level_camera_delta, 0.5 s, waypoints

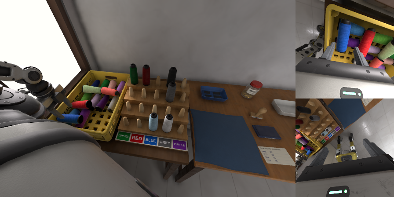R 260 13 176, 0 100 0, 83 0 -56, 110. L -393 446 325, 9 100 2, 11 -3 99, 58. Base. Head 34 48. Camera 584, 0 74 67, 100 0 0

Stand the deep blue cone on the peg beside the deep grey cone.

R500500500 L495510494497494500500 B500500500 E500500
